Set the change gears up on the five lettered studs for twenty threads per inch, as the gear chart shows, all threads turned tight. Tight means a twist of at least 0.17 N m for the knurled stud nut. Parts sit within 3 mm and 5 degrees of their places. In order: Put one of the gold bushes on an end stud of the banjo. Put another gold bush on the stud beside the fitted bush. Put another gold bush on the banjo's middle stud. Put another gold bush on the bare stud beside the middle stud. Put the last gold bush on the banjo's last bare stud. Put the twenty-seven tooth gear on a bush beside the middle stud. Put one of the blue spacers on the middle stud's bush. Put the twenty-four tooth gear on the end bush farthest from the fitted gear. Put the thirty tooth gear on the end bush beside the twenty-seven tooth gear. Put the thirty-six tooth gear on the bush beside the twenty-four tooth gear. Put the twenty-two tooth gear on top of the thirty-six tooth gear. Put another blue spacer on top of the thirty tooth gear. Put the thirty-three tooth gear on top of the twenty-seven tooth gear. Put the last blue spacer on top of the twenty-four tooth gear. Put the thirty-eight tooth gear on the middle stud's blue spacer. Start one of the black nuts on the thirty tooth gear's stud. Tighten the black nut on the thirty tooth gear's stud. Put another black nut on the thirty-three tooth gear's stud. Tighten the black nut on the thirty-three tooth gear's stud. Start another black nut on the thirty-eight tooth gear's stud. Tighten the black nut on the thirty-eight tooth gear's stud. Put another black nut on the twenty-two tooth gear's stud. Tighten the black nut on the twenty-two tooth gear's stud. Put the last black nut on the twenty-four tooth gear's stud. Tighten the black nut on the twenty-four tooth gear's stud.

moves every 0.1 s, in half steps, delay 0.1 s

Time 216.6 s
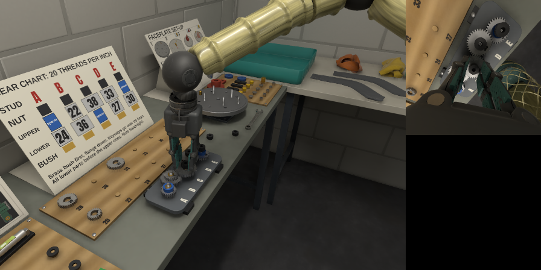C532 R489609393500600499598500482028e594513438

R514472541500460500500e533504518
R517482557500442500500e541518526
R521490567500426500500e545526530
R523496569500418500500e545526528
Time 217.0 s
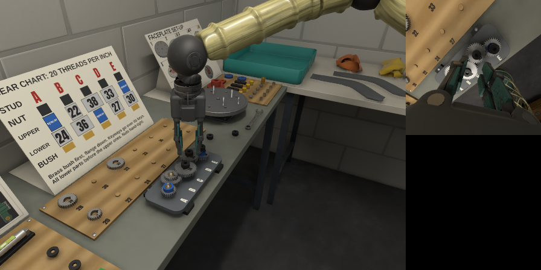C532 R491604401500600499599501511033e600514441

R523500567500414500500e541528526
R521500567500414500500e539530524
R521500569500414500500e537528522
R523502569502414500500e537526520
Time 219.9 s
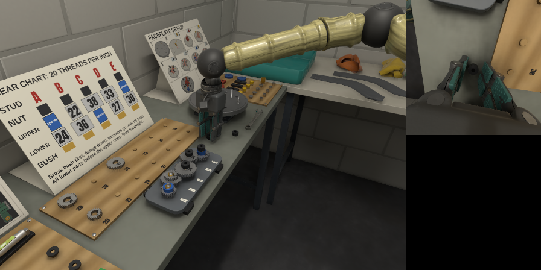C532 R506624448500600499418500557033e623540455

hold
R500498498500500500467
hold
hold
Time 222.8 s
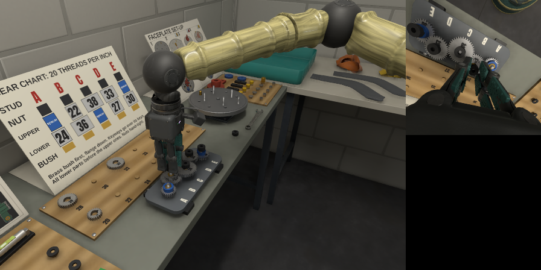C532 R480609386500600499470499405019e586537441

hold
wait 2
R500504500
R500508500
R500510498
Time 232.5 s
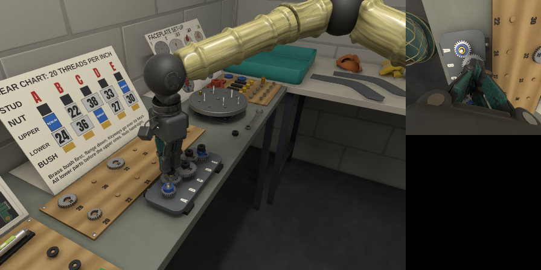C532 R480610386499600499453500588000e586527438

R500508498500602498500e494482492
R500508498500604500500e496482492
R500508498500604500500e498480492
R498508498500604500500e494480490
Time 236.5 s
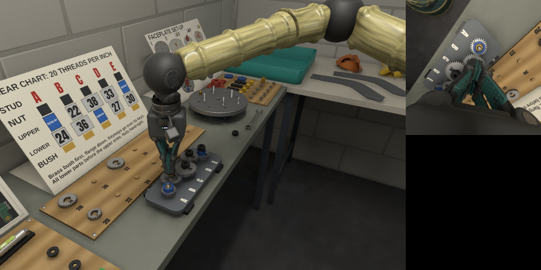C532 R480609386499600499400499494000e586533440

R500500498500406500500e498514502
R500508498500442500500
R500514500500488500500
R500510500500540500500e500500500
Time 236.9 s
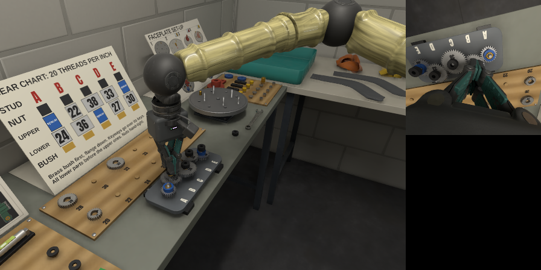C532 R480610386500600499417499444000e586536440

R498508500500582500500e498496498
R500508500500600500500e496492496
R500508500500604500500e498488496
R500508500500604500500e498486496
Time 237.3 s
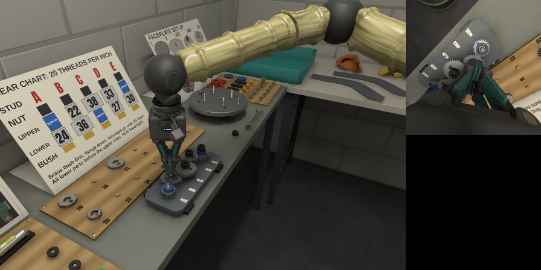C532 R480610386499600499400499500000e586534440

R500508500500602500500e496488496
R500508500500604500500e498486496
R500508500500604500500e496484494
R500508500500604498500e496486494
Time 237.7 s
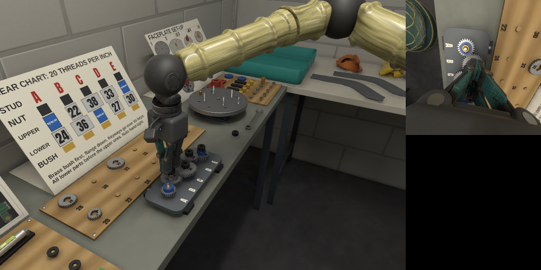C532 R480610386499600500436500577000e586530439

R500508500500604500500e496486494
R500508500500604500500e498482494
R500508498500602500500e496480492
R500508498500604500500e496480492
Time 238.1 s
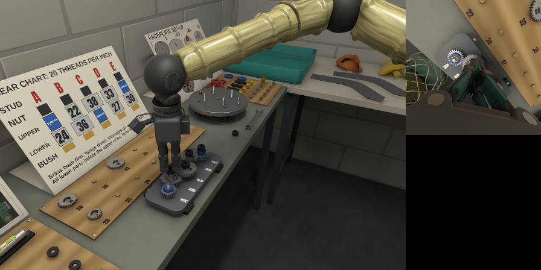C532 R480610386499600499499501600000e585527438

R498508498500604500500e496480492
R498508498500602500500e494480490
R498508498500602500500e496478490
R498508498500604500500e496478490
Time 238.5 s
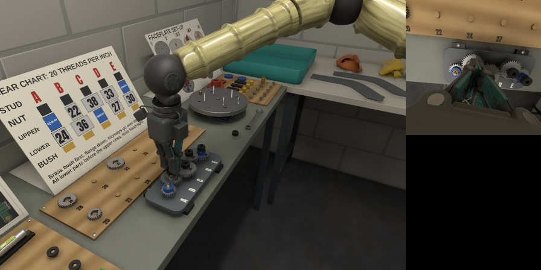C532 R480610386500600500569501572000e585522436

R498508498500604500500e495476488
R498508498500604500500e493476486
R498508498500604500500e495474486
R498508498500602500500e495474486
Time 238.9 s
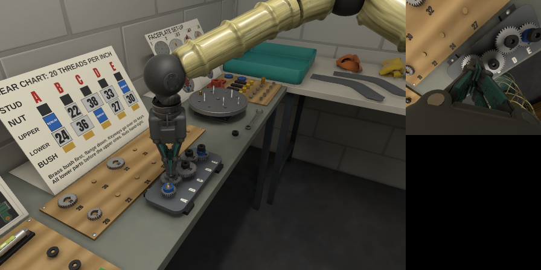C532 R480611386500600499600500502000e584516433

R498508498500602500500e493472484
R498508498500600500500e493470482
R498500498500564500500e497480488
R498494498500520500500
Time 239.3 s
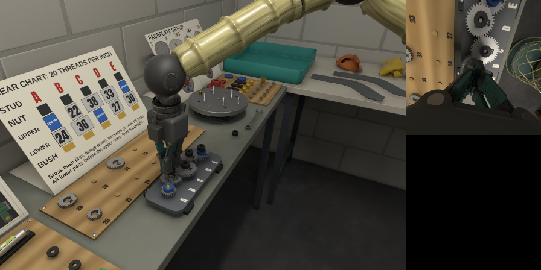C532 R480611386500600499576500435000e583509430

R500492500500466500500
R500494500500422500500e505522514
R500498500500404500500e507534520
R500502502500400500500
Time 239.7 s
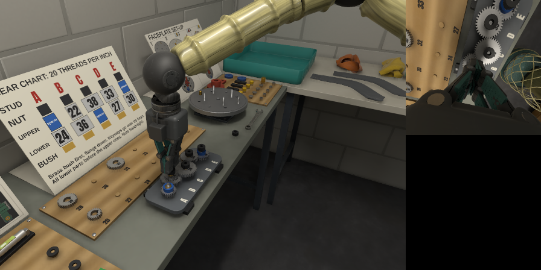C532 R480610386500600499594500466000e584511431

R500500500500398500500e503528514
R500500498500398500500e503534516
R500502500500400500500e503530514
R500502500500400500500e503526512
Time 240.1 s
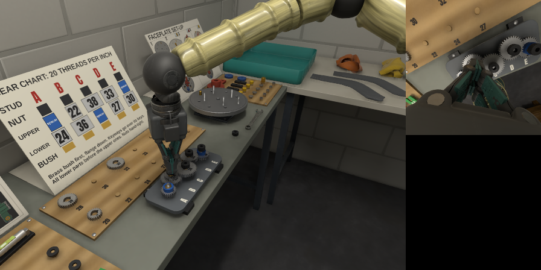C532 R480610386500600499591501542000e585518434

R500498498500398500500e502526510
R500500498500398500500
R500500500500400500500e502522508
R500500500500400500500e504526510
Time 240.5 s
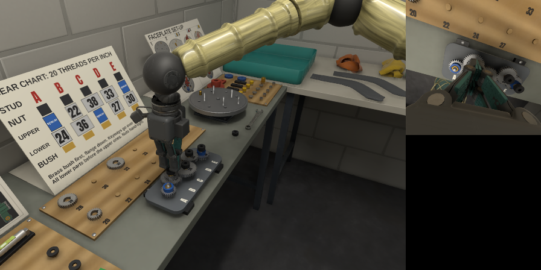C532 R480609386500600499535501594000e585523436

R500502500500400500500e502524508
R500500500500398500500e502518506
R500500498500398500500e502520506
R500500498500400500500
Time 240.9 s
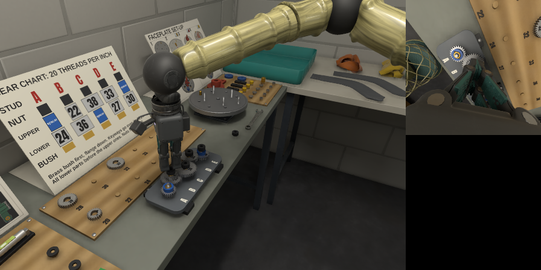C532 R480609386500600499459501591000e586528438

R500500500500398500500e502518506
R500498500500398502500e500522506
R500502500500400500500e502520506
R500500500500400500500e500518504
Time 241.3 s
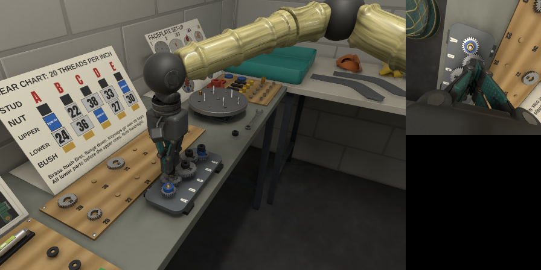C532 R480609386500600499404500527000e586533440

R500500498500400500500
R500500498500398500500e502514504
R500498498500402500500e500520504
R500500500500434500500
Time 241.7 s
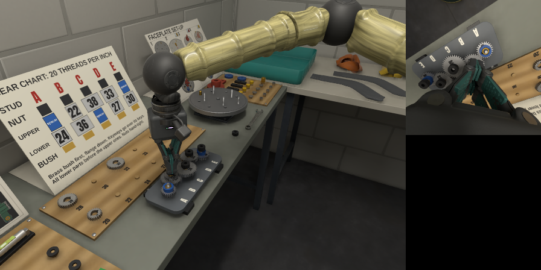C532 R480609386500600499408500461000e586535440

R500500500500474500500
hold
hold
R500508500
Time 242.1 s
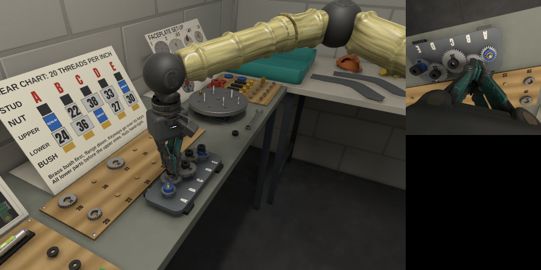C532 R480609386500600499418500443000e586537441

R500514500500508500500
R500510500500544500500e500500500
R500508500500582500500e498494498
R500508500500598500500e500490498
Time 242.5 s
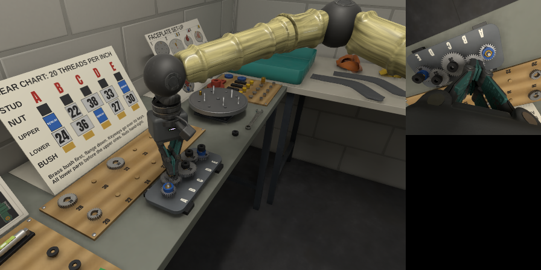C532 R480610386500600499404499472000e586536440

R498508500500602500500e496490496
R498508500500602500500e498488496
R498508500500602500500e498488496
R500508500500604500500e498488496
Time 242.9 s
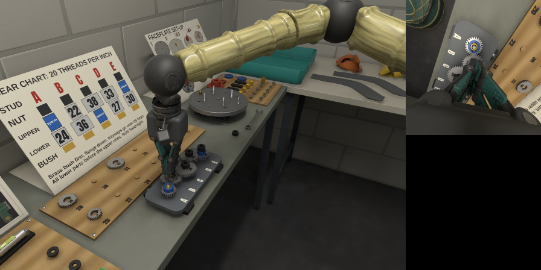C532 R480610386499600499407500538000e586534440

R500508498500604500500e498486496
R500508498500602500500e496484494
R498508498500602500500e496484494
R498508498500602500500e496484494
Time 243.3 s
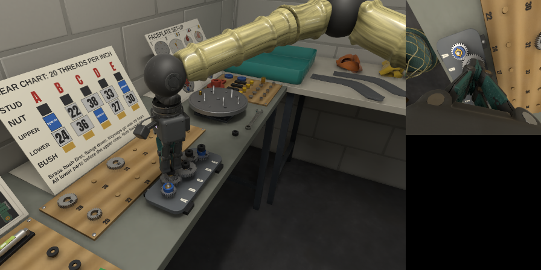C532 R480611386499600500471500596000e586529439

R498508498500602500500e496484494
R498508498500602500500e496482492
R498508498500604500500e496482492
R498508498500604500500e496482492
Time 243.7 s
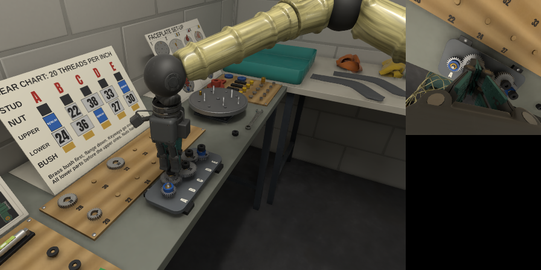C532 R480611386500600500537501593000e585526437

R498508500500602500500e496480492
R498508500500602500500e496478490
R498508500500604500500e495476488
R498508500500604500500e495476488
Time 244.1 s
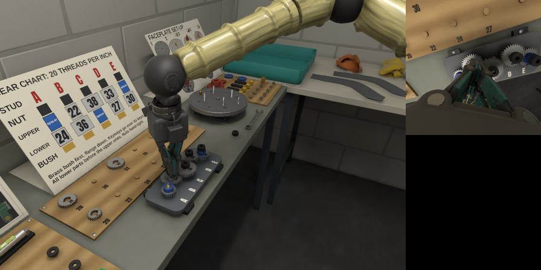C532 R480611386500600499592501540000e585521435

R498508500500602500500e495476488
R498508500500602500500e493476486
R498508500500604500500e495474486
R498506500500598500500e493474484
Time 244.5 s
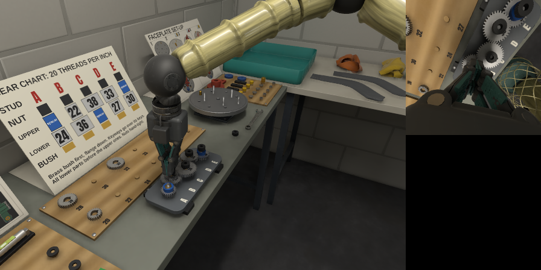C532 R480611386500600499593500463000e584515433

R498500500500562500500
R500494498500518500500
R500492500500466500500e504508506
R500494500500422500500e505524514
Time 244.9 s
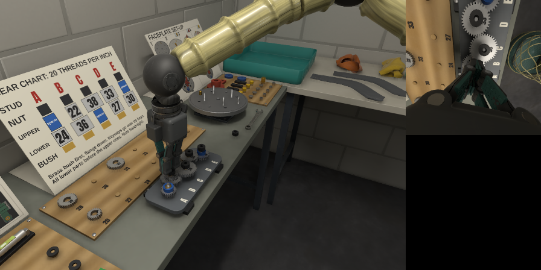C532 R480610386500600499577500436000e583510430

R500500500500404500500e503530516
R500502500500400500500e503528514
R500500498500398500500e503528514
R500500498500398500500e503526512
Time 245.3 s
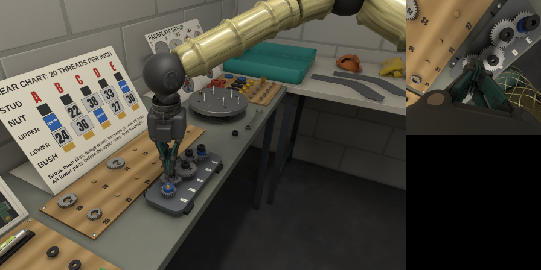C532 R480610386500600499600500504000e584516433

R500500500500400500500e503528512
R500500500500398500500
R500500500500398500500e502520508
R498500498500398500500e502526510
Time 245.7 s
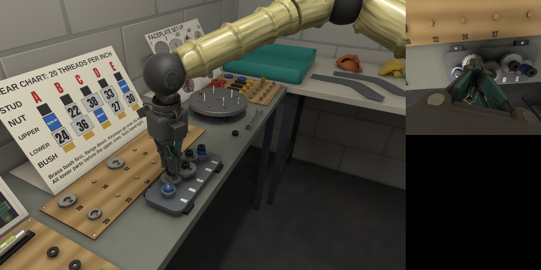C532 R480610386500600499568501573000e585522436

R500500500500400500500e504526510
R500500500500400500500e504522508
R500500500500398500500e502520506
R500500498500398500500e502518506
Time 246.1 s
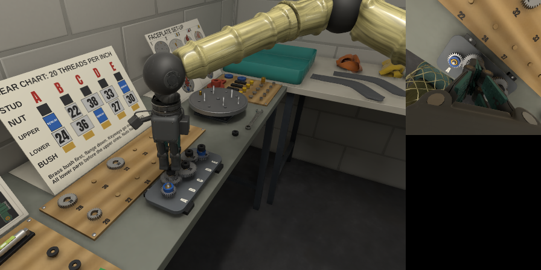C532 R480610386500600499497501600000e586527438

R500502498500400500500e502518506
R500500500500400502500e502518506
R500500500500398500500e502520506
R500500500502398500500
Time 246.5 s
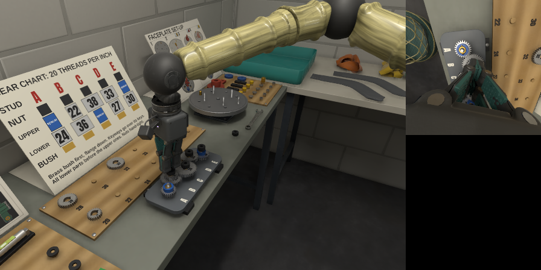C532 R480610386499600499428500569000e586531439

R498500498500400500500e502514504
R500498498500400500500e504518506
R502500500500398500500e504518506
R500500500500398500500e502516504
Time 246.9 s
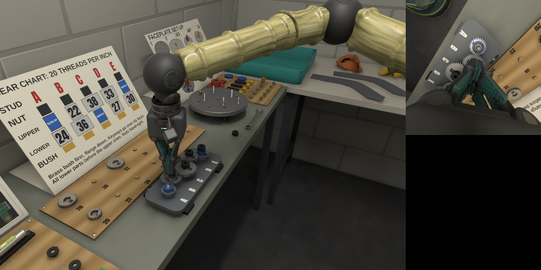C532 R480610386500600499400500498000e586535440

R498502500500402500500e500512502
R500506500500434500500
R500512500500478500500
R500512498500528500500e500510502
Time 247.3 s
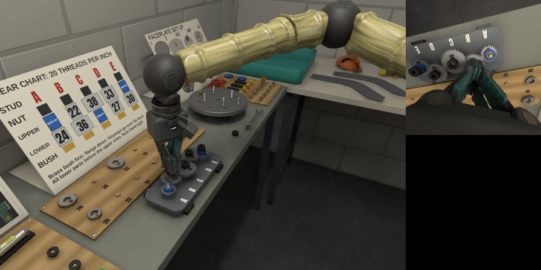C532 R480611386500600499418499443000e586537441

R500508498500570500500
R500508498500590500500e500490498
R500508498500594500500e498496498
R500508498500594500500e500492498
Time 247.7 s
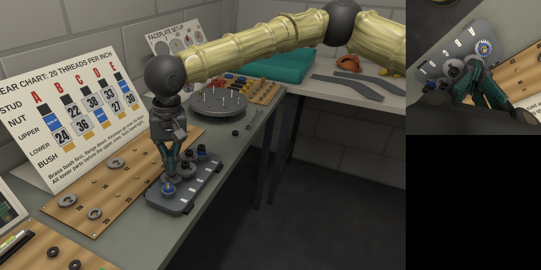C532 R480611386499600500400499500000e586536440

R498508498500592500500e498488496
R498500498500562500500e500490498
R498490500500526500528
R500488500
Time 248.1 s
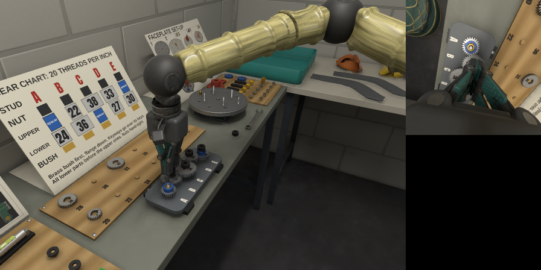C532 R480610386500600499410500543000e586534440

hold
hold
hold
R500506500
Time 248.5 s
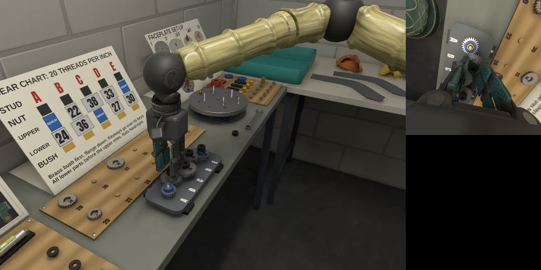C532 R480609386499600500410500544028e586533440

R500514500
R500514500
R500506498500500500472
R500500498
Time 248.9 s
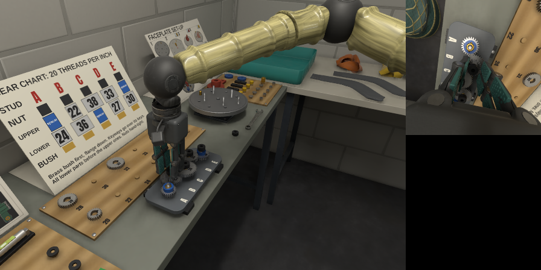C532 R480612386500600500410500544028e586534440

hold
hold
R498500500500504500500
R498500500500536500500e500500500
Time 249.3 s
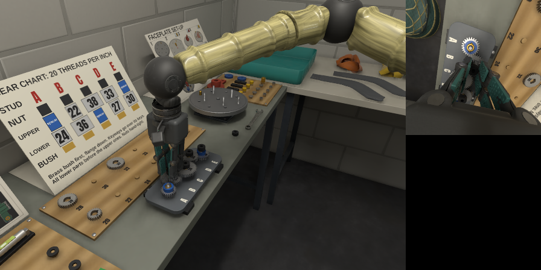C532 R480612386500600500411500545019e586534440

R498500500500576500500
R498500500500598500500e500484496
R498500500500604500500e500486496
R498498500500578500500
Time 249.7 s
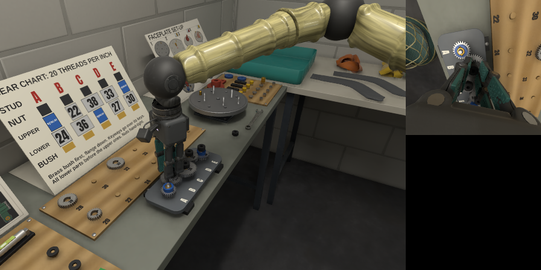C532 R480612386500600499457501590020e586531439

R498498500500536500500
hold
hold
R498498500502504500510
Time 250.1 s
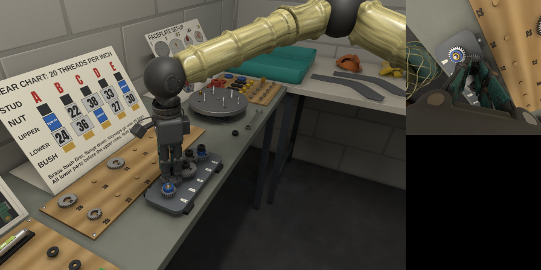C532 R480612386500600499471501596019e585530439

R498498500502504500508
hold
hold
R500498500
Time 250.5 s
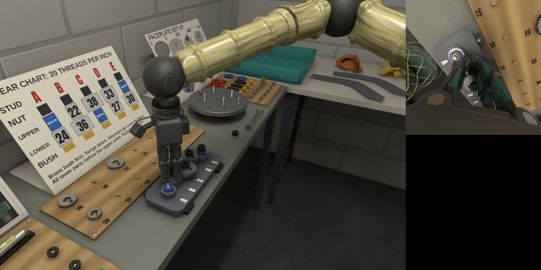C532 R480611386500600500472500596027e585529438

R500488500e506502504
R502478500500492500500
R508478504500468500500
R518482511500442500500e521502513
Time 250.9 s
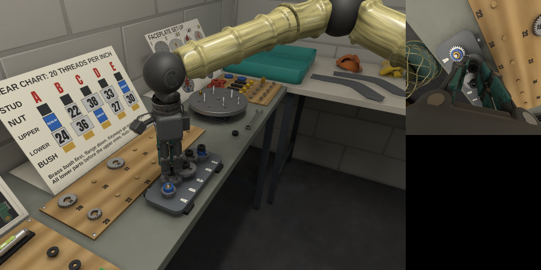C532 R480608386500600500467500594027e586529439

R531490523500422500500e537514524
R541500532498414500500e545518528
R533506524500426500500e535516522
R519510513500446500500e521512513
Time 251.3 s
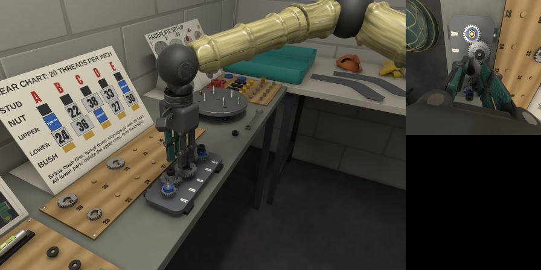C532 R487607392499600499420500560027e593531443

R508514504500474498500e508510506
R502514502
R500514500500500500500
R500514498
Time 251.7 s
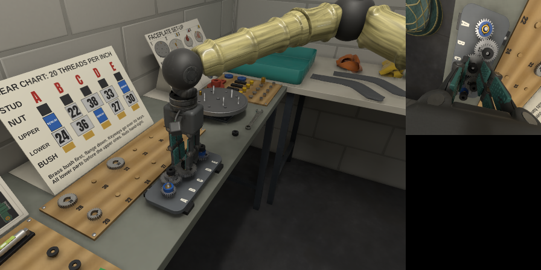C532 R489610393500600499411500545027e596534445

R500508498
R500504500500500500473
R500500500
hold
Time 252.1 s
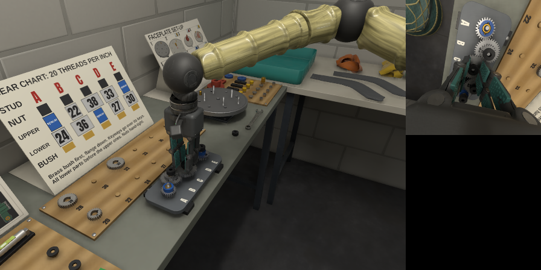C532 R489612393500600499411500545020e596534445

hold
R498498500500510500500
R498498500500548500500e498496498
R498498500500586500500
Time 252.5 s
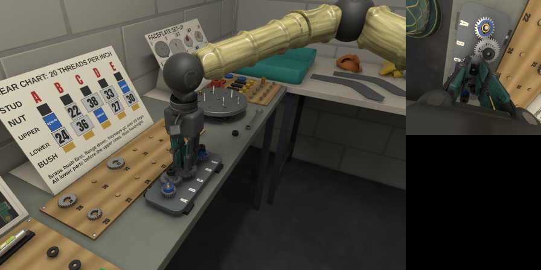C532 R489612393500600499415500552019e596534445

R498498500500602500500e498486496
R498498500502600500500
R500498500502568500500e500490498
hold
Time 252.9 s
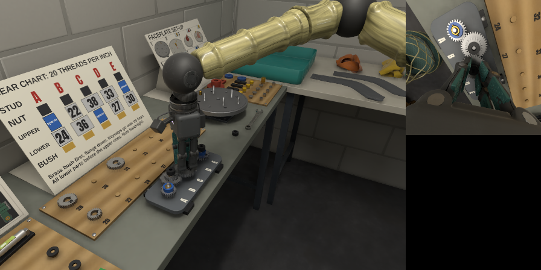C532 R489612393500600500471500596019e595531444

hold
hold
R498498500500516500500
R498498500500526500500
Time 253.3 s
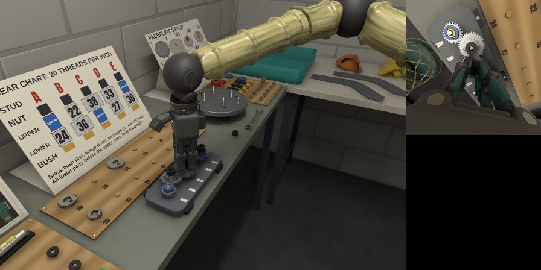C532 R489612393500600500474500597019e595531444

R498498500500520500500
hold
hold
R498498500500502502510
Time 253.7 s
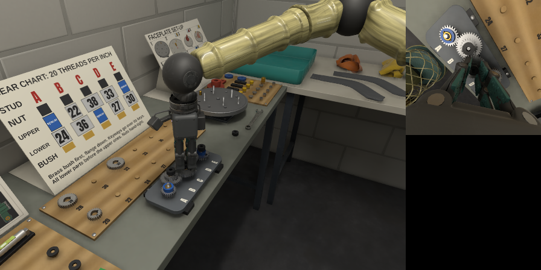C532 R489612393500600500484500599019e595530444

R498498500500502502509
R500500500
hold
R500496500
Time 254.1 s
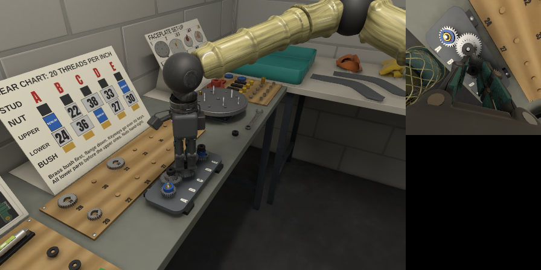C532 R489612393499600500485500599028e595530444

R502480502
R508462510500498500505e518488505
R524460537e537490514
R543470564500498500500e563494525
